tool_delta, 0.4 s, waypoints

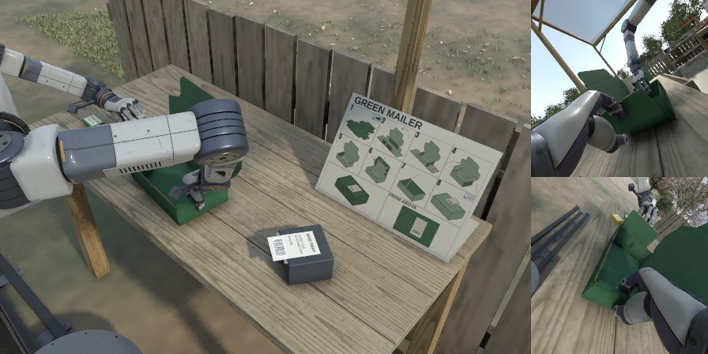R -193 912 982, -2 100 8, -55 -8 83, 5, tips 14 36 124, 23 55 125, 6 57 124, -10 43 54, -22 42 51. L -401 860 1253, 56 72 -40, -58 69 43, 30, tips 15 -24 125, 24 -69 126, 6 -69 125, -10 -40 66, -22 -39 60. Base. Camera 956, 0 64 77, 100 1 0

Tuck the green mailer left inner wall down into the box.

R502495518501504501496t503512496i499495498m500496499r500500501l501500500 L508453526505509508501t500499500i500500500m500500500r500500500l500500500 B500500500
